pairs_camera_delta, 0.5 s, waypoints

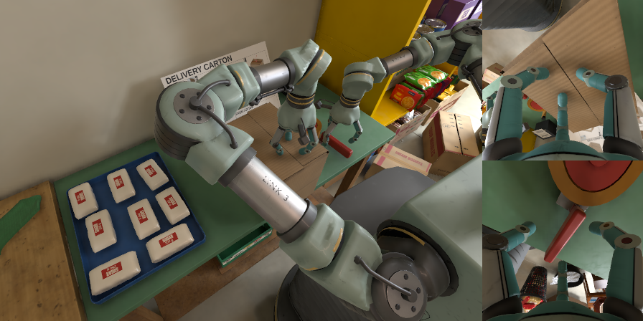R 340 -89 919, 2 62 78, 80 -48 37, 92, tips 0 -54 147, 47 27 147, -46 26 146. L 133 -40 690, 2 63 78, -85 42 -32, 50, tips 0 33 147, 28 -16 146, -29 -17 146. Base. Camera 733, -2 -63 -78

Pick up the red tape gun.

R: position x=+0 y=+29 z=+36 grip=-4 thumb thumb_x=+0 thumb_y=+3 thumb_z=+0 index index_x=-2 index_y=+0 index_z=+0 middle middle_x=+2 middle_y=-1 middle_z=+0 | L: position x=-1 y=+3 z=+3 grip=+1 thumb thumb_x=+0 thumb_y=-1 thumb_z=+0 index index_x=+0 index_y=-1 index_z=+1 middle middle_x=-1 middle_y=+0 middle_z=+0 | base forward=+0 left=+0 turn_left=+0.0
